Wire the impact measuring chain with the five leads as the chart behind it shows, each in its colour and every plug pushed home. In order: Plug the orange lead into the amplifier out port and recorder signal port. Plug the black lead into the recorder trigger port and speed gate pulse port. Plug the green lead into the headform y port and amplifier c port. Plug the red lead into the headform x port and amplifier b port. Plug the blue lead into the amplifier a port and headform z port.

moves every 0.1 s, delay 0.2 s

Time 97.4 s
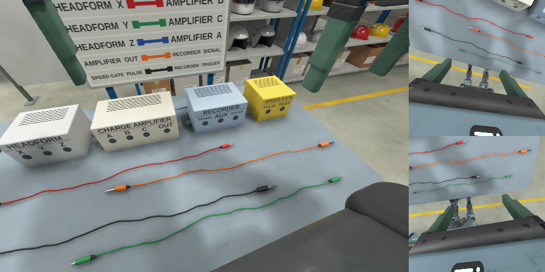C547 R549530302500600500594500533110e616482263 L452525289500600500594500535110e396506250 E480547

hold
hold
hold
L500500500
hold
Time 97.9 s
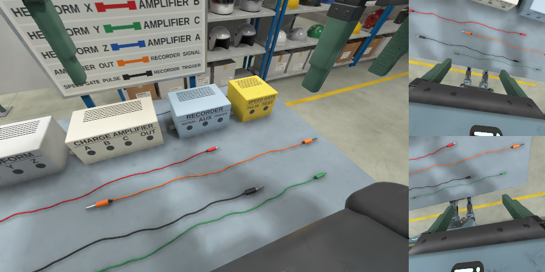C547 R549530302501600500594500533110e616482264 L451525289500600500594500535110e396506250 E480547

hold
hold
hold
R507508501500505500493e509509504 L499504500500496500493
R514518502500510500480e517519508 L498508501500492500480e496497494
R521526504500514500500 L498511501500489500500e495493490
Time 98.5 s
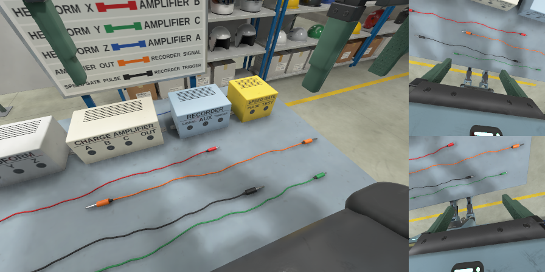C547 R550530302501600500595499533110e617483264 L452526289500600500594500535110e396507250 E480547

R525530504500516500487 L497512500500487500487e494492488
R526532504500518500500 L496514500500486500500e494496491
R527533504501519500487 L497514501500485500487
R527533504501518500500 L497514502500485500500
R527533504500518500488 L497515501500486500487
